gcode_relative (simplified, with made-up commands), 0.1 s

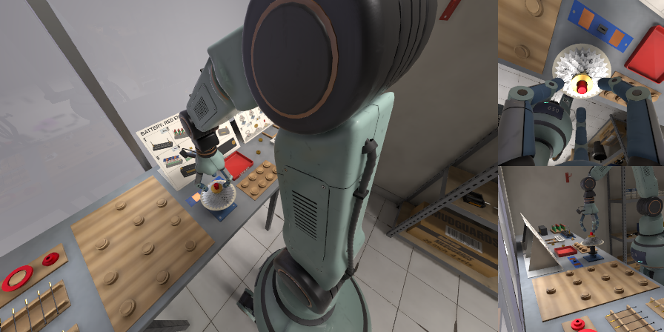R 349 -58 178, -1 0 -100, -14 -99 0, 59, tips 0 -38 147, 32 19 146, -32 19 146. Base. Camera 23 149 673, 42 -52 -74, -77 -63 0

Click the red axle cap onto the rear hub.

G91 G1 X-2.0 Y-5.3 Z18.3 A0.0 B0.0 C0.0 S59.6
